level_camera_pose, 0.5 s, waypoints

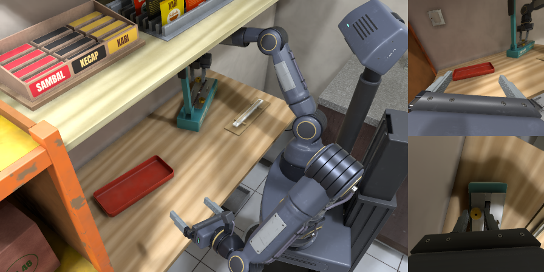R -23 906 1286, 0 100 0, 98 0 -19, 36. L -33 845 567, -62 13 78, 78 27 57, 110. Base. Camera 998, 0 70 71, 100 0 0
R494726572500600500598500481036 L492711392438513578578527557110 B500500500

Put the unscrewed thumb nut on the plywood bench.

R494727572500600500549500413016
